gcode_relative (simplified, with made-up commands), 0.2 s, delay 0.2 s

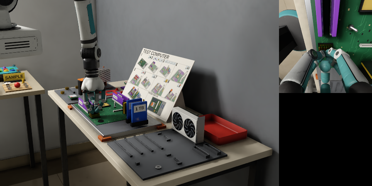R 455 109 56, -3 -10 -99, 45 -89 7, 10, tips 0 -8 146, 10 -3 147, 4 9 147, 12 -17 93, -12 -3 148. Base. Camera -217 -1112 555, 58 76 -29, 80 -60 0

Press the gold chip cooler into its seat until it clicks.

G91 G1 X0.6 Y-0.6 Z-0.4 A0.0 B0.0 C0.0 S9.1
M100 (index) -3.6 -0.7 -0.2
M100 (little) 4.4 -1.8 -1.4
